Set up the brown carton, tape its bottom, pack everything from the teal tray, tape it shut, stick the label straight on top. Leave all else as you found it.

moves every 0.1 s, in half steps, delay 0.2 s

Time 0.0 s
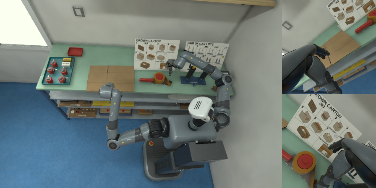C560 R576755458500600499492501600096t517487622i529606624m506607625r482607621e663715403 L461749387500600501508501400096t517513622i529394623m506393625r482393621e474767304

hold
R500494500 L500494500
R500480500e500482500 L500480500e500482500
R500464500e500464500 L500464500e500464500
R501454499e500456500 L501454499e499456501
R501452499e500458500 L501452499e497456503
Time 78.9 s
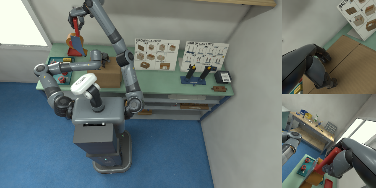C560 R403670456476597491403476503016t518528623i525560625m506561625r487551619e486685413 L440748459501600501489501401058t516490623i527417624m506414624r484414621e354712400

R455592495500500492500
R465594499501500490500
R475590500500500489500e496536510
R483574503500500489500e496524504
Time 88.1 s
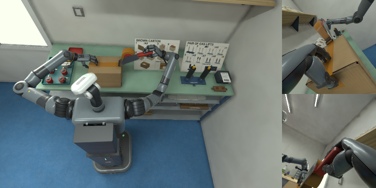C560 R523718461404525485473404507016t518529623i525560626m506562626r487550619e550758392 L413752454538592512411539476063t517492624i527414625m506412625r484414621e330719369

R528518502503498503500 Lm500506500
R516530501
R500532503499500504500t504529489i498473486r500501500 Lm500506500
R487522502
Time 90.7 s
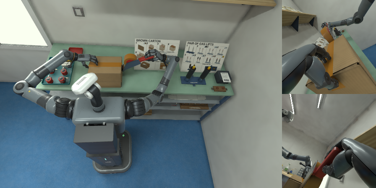C560 R523728461406529484470405505016t517526623i525558624m506559625r487550619e548760391 L414752455537592512411539475064t517494623i527414625m506414624r484414621e330719369

R442446496503500477500i498475488m500491496r500501500e517474508 Lt500494500
R441448498503500477500e509474514
R442452499501500479500e502474518
R450460499500500483500
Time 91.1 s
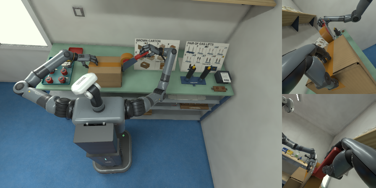C560 R512718460416551484448415504016t517526623i524558625m506559625r487550619e552753393 L413752454537592512411539476063t517494623i527414625m506414625r484414621e330719369

R462470499501500490500t504534488m500492495r500499500
R476484499501500499500 Lt501494500
hold
hold
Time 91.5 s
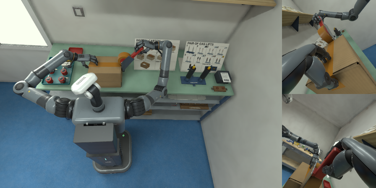C560 R505712460424563485435424503016t517525624i524558625m506559624r487550619e553748396 L413752454538592512411539476063t517493623i527414625m506413625r484414621e330719369

R496498501i498476488r500501500
R499494501500500508500 L496510499t500496501i500497500m500506500r500497500
R511478503500500500500 L483500497494500503500t500502501i501492500m500499500r499492500
R527460504501500490500m500492496r500499500 L467488496492500503500t500504501m500498500
R541458501501504482500 L460482498484496499500t500506500m500497500
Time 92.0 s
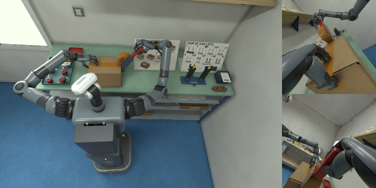C560 R505712460425564485435424504016t517525624i524558625m506559624r487550619e554746397 L413752454537592511411539475063t517493624i527413625m506413625r484412621e330719369

R547466498501512476500 L462480499476492496500t500506499m500494500
R547488495500520477500t506533488r500501500 L467490499470492496500m500494500
R542510497501526482500 L472498500467492493500
R540524497501530482500 L473502502466490492500
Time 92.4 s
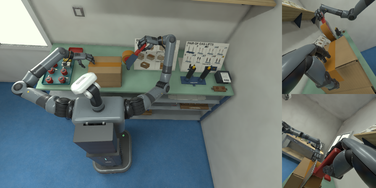C560 R514705461436576489423436507016t516526623i524558625m506560625r487549619e558737397 L405749454539592499413537467074t517499624i528406625m506409625r483406621e330718368

R537524497500532483500r500499500 L470502502466490495500
R535522495500532483500 L470500499467490493500
R535524495501532482500 L473500499467490493500e503500508
R535524495501532482500t506534488r500501500 L473502499467490493500e509498511
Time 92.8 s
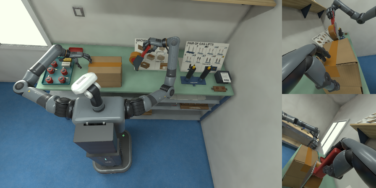C560 R523710461447585503418448526016t516526623i524558625m506560625r487550619e566738387 L399749453545587479418531452078t517500623i528406625m506406625r483406621e331719370

R537524497501532482500 L472502500466490492500e504502510
R537524497501532482500 L475504500466490492500e506504511
R534526497500532483500t507534488r500499500 L477506500467492493500
R534522497501530482500 L484506502467492493500
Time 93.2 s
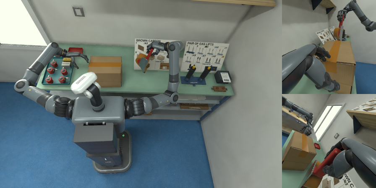C560 R533718461465593515421462549016t516526624i524558625m506560625r487550619e572739376 L392749453554574460425520437078t517501623i528406625m506406625r483406621e332719372

R534524497501530482500 L492510500467490493500
R534524497501532482500r500501500 L497512500467490493500
R534526497501532482500 L499512499467490493500
R535526498501532482500 L499512499467490493500e504524504
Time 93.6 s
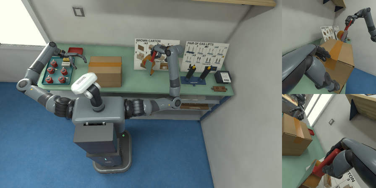C560 R541723461481596521429472565016t517526624i524558625m506560625r487549619e575739367 L390750453560561448430509430078t517501623i528406625m506406625r483406621e333721375

R534526500500530480500r500499500 L500512500467490493500e506532506
R533524498500530480500 L500514500466490492500e506530503
R533524498501532479500 L499512499466490492500e506530503
R534524500503532480500r500501500 L497512497467490493500e504530499
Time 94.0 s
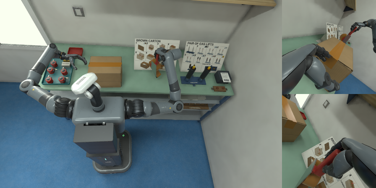C560 R549730461501597523443482580016t517526624i524558625m506560625r487550619e577739360 L391752452567543440435494424078t517501623i528406625m506406625r483406621e334727376

R533526498501532482500 L499512499467490493500e506532500
R533526498500532480500 L499514499467490493500e504528496
R533528501501530479500r500499500 L500514497469490492500e504530496
R530530501501530479500 L500512497467490491500e504530493
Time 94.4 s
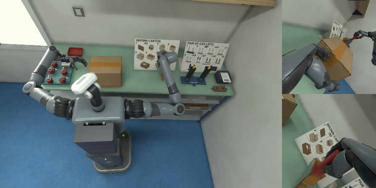C560 R557736460521596520463488592016t517526624i524558625m506560625r487550619e578738355 L391754452574522436440478423078t517501623i528406625m506406625r483406621e335734376

R521534498500528477500 L500512497466490492500e504530493
R494548497501520473500r500501500 L499512496467492493500e504528490
R466562495505512469500 L499512496467492493500e504528487
R443568492505504466500 L500512497467490493500e503528486
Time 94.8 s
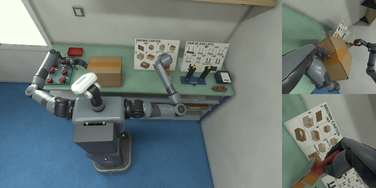C560 R564744460540591514482493598016t517526624i524558625m506560625r487549619e579735353 L391757452579501439444462426078t517501623i528406625m506406625r483406621e336740374

R432572492504500465500 L500514497466490492500e504528484
R432572492504498470500r500499500 L499512496467490493500e503528483
R439570494503498477500 L500512497467490493500e503528480
R443572495500498486500 L501512496467490491500e503526480
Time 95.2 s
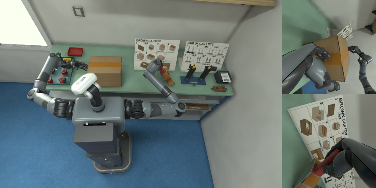C560 R552759459562577514484495599016t516526624i524558625m506561625r487550619e579732357 L390759451583481448446447434078t517501623i528406625m506406625r483406621e337746370

R446576495499498496500 L501510496467490491500e504526479
R453578494497498500500t509533488r500501500 L501512496467490493500e504526476
R460580495 L503512494467490493500e503524477
R466582498497498503500 L503510494467492493500e504524476
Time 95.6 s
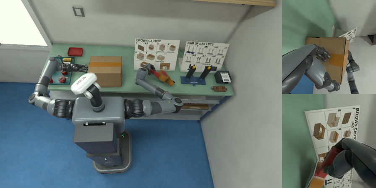C560 R540775458569571515482497598016t514527624i524558625m506562625r487549619e575742364 L391761451585464461447435445078t517501623i528406625m506406625r483406621e338752365

R472582498t511533488r500499500 L501510496467492493500e505526474
R479572499500496506500 L500510497473492493500e505522477
R486556497500496506500 L500506497480494495500e503512483
R493530499t506534487m500493497r500503502 L500502497489496497500
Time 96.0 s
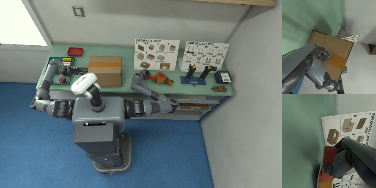C560 R532794457569571513481500598016t518526624i525559625m506559624r487548618e570752366 L391763451584451479446426460078t517501623i528406625m506406625r483406621e338758360

hold
Rt502532488i498476488m500496498r499507504
R500500500t501529490i498478490m500497499
Rt500526492i498481492m500498500r499508505
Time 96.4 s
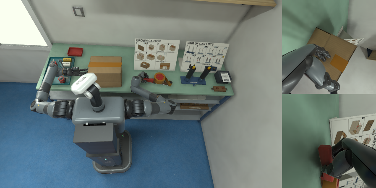C560 R531798457569571514481499598016t520526624i525559625m506558623r487546617e569754366 L391764451584449483446424463078t517501623i528406625m506406625r483406621e338758359

hold
Rt500529490i498479490m500496499
Rt501532488i498476489m500494498 L499500499
Rt501535486i498474487m500494497
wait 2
R500502500497500500500t500518495i499487495m500497499r500504502
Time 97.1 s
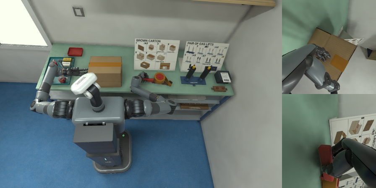C560 R531798457569571514481499598016t519526624i525559625m506558624r487546617e569754366 L391763450584449483446424463078t517501623i528406625m506406625r483406621e338758359

Rt500499500i500499500m500500501r500499500
Ri500501500m500501500r500501500
Rt500498500i500501500m500502500r500502500
Rt500499500i500502500m500503500r500504501
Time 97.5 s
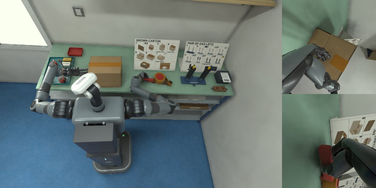C560 R531798457569571513481500598019t520524624i525561626m506559624r487545617e569754366 L391764450584449483446424463078t517501623i528406625m506406625r483406621e338758359

Rt500498500i500502500m500503500r500504501
Rt499494499i501510499m500508500r499515502
Rt498495499i501511499m500510500r498522503
Rt498498499i501508499r498522502
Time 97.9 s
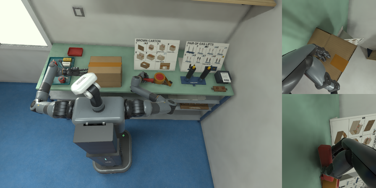C560 R531798456569571513481500598025t520522624i525564626m506563624r487551618e569754366 L391764450584449483446424463078t517501623i528406625m506406625r483406621e338758359

Rt498501500r499514502
Rt499502500m500502500r500505501
hold
hold
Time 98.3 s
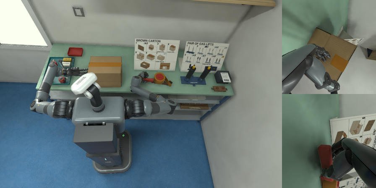C560 R531798457569571513481500598035t517520623i526572625m506572624r485573621e569754366 L391764450584449483446424463078t517501623i528406625m506406625r483406621e338758359

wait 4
R503498500
hold
hold
hold
R499474499t499494500i501506500m500506500r499506500
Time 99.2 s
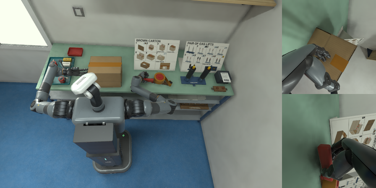C560 R532798457569571513481500598035t517521623i526572625m506572624r485573621e569753366 L391764450584449483446424463078t517501623i528406625m506406625r483406621e338758359

R499446499500502500500t499489500i501512500m500512500r499512500
R497434500496504504500t500484500i502516500m500516500r499514500
R493436502493506510500t500483500i502516500m500517500r499516500
R489454503489510517500
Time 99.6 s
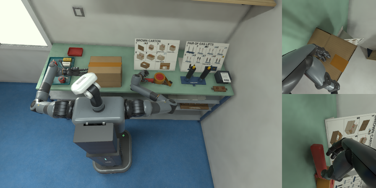C560 R531789456568573512482501598055t517511624i527583625m506583624r484583621e570751367 L391764450584449483446424463078t517501623i528406625m506406625r483406621e338758359

R487474504483512523500t500494500m500506500
R484484504479514527500
R483488503479516527500r500501500
R484488504481516529500
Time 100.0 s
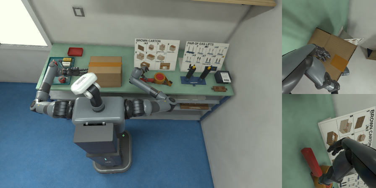C560 R527782457553585494491512599077t517500624i528593625m506594625r483594621e568752372 L391764450584449483446424463078t517501623i528406625m506406625r483406621e338758359

R484488504481514529500
R484488504482514527500
R486490503482516527500
R486490503481514529500e488500521
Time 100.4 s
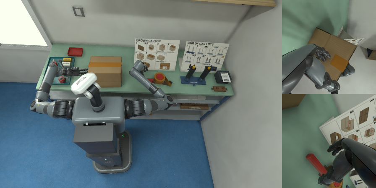C560 R524780457535591478497524597077t517500624i528593625m506594625r483594621e563755378 L391764450584449483446424463078t517501623i528406625m506406625r483406621e338758359

R486490503481514529500e502478521
R487490504479514527500e509466520
R486490503481514529500e510464515
R486492503482516527500e509472511
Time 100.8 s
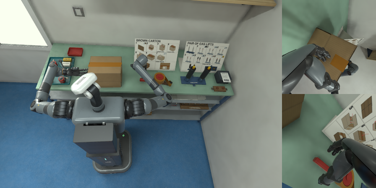C560 R520778457512591461501539592077t517500624i528593625m506594625r483594621e563752382 L391763450584449483446424463078t517501623i528406625m506406625r483406621e338758359

R486492503482516527500e506476511
R486492503481516529500e504480510
R486492503481516529500e497494509
R487492502481514529500e496500507
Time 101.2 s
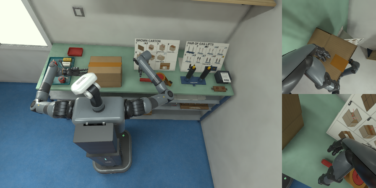C560 R515776457488584448502553585077t517500624i528593625m506594625r483594621e564746385 L391764450584449483446424463078t517501623i528406625m506406625r483406621e338758359

R486492503481514529500e500490506
R486494503482516527500e500494503
R486494500482516527500e494506503
R486494500481514529500e492514503
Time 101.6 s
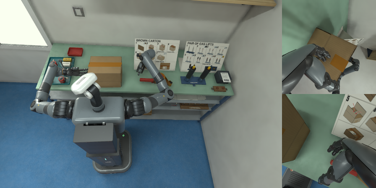C560 R511774457461569438498566575077t517500624i528593625m506594625r483594621e563745386 L391764450584449483446424463078t517501623i528406625m506406625r483406621e338758359

R486496500481514529500
R486496500479514527500
R486494500479516527500
R484496499481516529500
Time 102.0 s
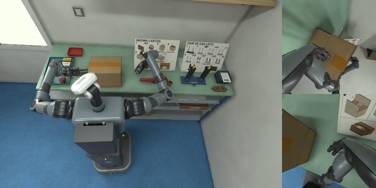C560 R507772457444551435492575566077t517500624i528593625m506594625r483594621e561748387 L391764450584449483446424463078t517501623i528406625m506406625r483406621e338758359

R484496499482514527500
R483496500482514527500
R484496502481516529500
R484496499481516529500
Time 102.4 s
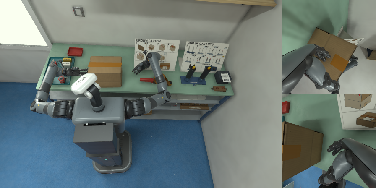C560 R503770457428528436482581556077t517500624i528593625m506594625r483594621e560753386 L391763450584449483446424463078t517501623i528406625m506406625r483406621e338758359

R483496497479514527500
R483496497481514529500
R483496497481514529500
R482496499481514529500
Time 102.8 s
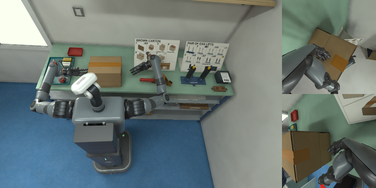C560 R499768457418501443470584546077t517500624i528593625m506594625r483594621e558758383 L391764450584449483446424463078t517501623i528406625m506406625r483406621e338758359

R482496499479516527500
R482496496479516527500
R482496496482514527500
R480496497482514527500
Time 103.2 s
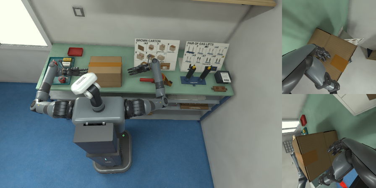C560 R495766457414475455457582537077t517500624i528593625m506594625r483594621e556764379 L391764450584449483446424463078t517501623i528406625m506406625r483406621e338758359

R480496497481514529500e478538471
R484496496483512523500e478534473
R489498497486510517500e487522479
R493498499493506510500
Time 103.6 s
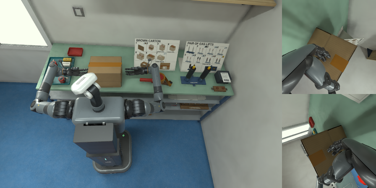C560 R491765457417453469445577531077t517500624i528593625m506594625r483594621e552772373 L391764450584449483446424463078t517501623i528406625m506406625r483406621e338758359

hold
hold
hold
R492502500 L507502501
R482506502 L517504505
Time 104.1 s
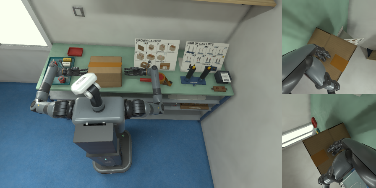C560 R490764457419449473442576530077t517500624i528593625m506594625r483594621e551773371 L391764450584449483446424463078t517501623i528406625m506406625r483406621e338758359

R472508503 L526506508
R468508505 L527508510
R470508505 L524508507500502500500
R477506503 L520506505
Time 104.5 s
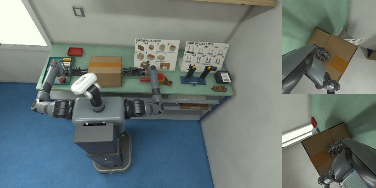C560 R484766458419449472442576530077t517500624i528593625m506594625r483594621e549774372 L395765452584449483446424463078t517501623i528406625m506406625r483406621e340759360

R482502499i500504500 L518502501
Ri501508500m500504500 Li501492500m500495500
R486496495500498503500i501510499m500505500 L514496497i501490499m500493500
Ri501512499m500506500 Li501488499
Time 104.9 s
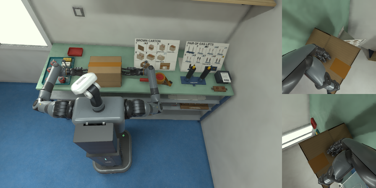C560 R483767459418450473444577531072t517500624i527586625m506590624r483593621e548774373 L396766453585450483447424463072t517501623i527414625m506411625r483407621e340760361

Ri501513499m500507501 Li501487499m500492500
Ri501515498r500501500 Li501485498m500491500
Ri502516498m500508501 Li502484498m500490500
Ri502517497m500508500 L514496500501502496500i502483497m500490500
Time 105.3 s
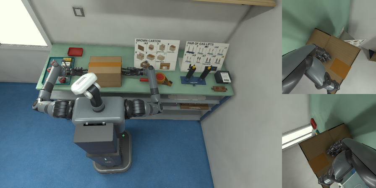C560 R483767459417450474444577531073t517500624i527587625m506591624r483594621e548774373 L396766453585450483448423463072t517500623i527413625m506410624r483406621e340760361

R489492494504496504500i502518497m500508500 L510490498506502497500i502482497m500490500
R493484493509496506500i502519497m500509500 L507482496510504496500i502481497m500490500
R494474492518496507500i502517497 L507474496520504497500i502483497m500491500
R493466487530496507500i501514497 L510466493530504495500i501486497
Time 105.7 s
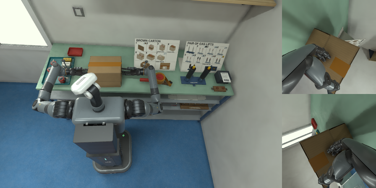C560 R484765459418451471444575535080t517500624i528596625m506598624r483594621e549774372 L395764453585452480448425459080t517500623i528405625m506403624r483406621e340759361

R490470485535496507500m500501501 L511468491535506495500m500497500
R490478485535496507500i501508498m500499501 L513478490538506495500i501491498m500499501
R489484486535496507500i501505498m500497501 L511484491538506495500i501492498m500501501
R489486486538496507500i500503498m500496500 L513486493538506495500i501493498m500502501
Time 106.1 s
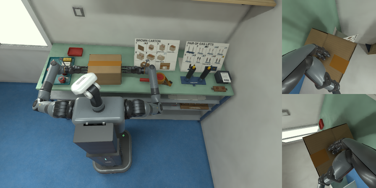C560 R485761457418458461443564551084t517500624i529601624m506600625r483594621e548775372 L395760451585458469448436443083t517500623i528402624m506400624r483406621e341760361

R489490486538494507500i500501499m500496500 L511488494540506497500i501494498m500503501
R489494486537494505500i500501499m500497499 L510496493540506497500i501494499m500503501
R490500487538494504500i500501500 L508502494538506495500i501494499
R491506489538494504500i500501500m500499500 L510506496538506495500m500502500
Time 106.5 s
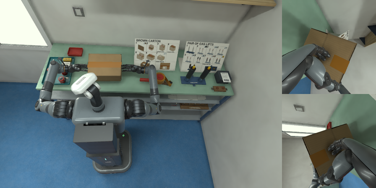C560 R484759454419469451442546567080t517500624i528598623m506595625r483594621e545777372 L395759450585470457447454428080t517500623i528403624m506403625r483406621e343763362

R493510490538494504500 L508508494538508498500i501495499
R494510492538494504500i500504500 L507506496540508500500i500495499e514506517
R494508492538494504500 L507506496540506500500i500496499e513504515
R494508492537494502500 L507510496538506498500e516508515
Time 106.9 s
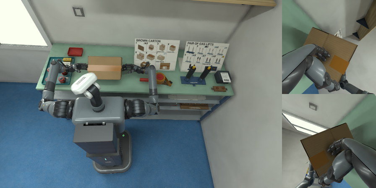C560 R484762453420483443440524577077t517500624i528593624m506595625r483594621e542778372 L395761449584484448445476420080t517500623i528403624m506405625r483406621e346765365

R493510493538494501500 L506510497538508498500i500496499
R494512494538492501500i501506500 L506510500537510500500i500496499
R496512496537492500500i501507500 L504510501538510501500
R496512499537492500500 L504510501538510501500
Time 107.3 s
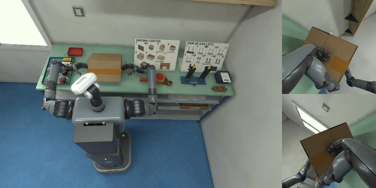C560 R484765452421500438438501579077t517500624i528592625m506594625r483594621e540779374 L395764449582500442442499418078t517500623i528406624m506406625r483406621e349766368

R496512499537492500500 L504510501538510501500m500500499
R496510496538492498500i501507499 L504510501538510501500m500499499
R497510497538492498500i501507498 L506510503538510501500
R496510499537492497500 L504510501537510502500i501493500
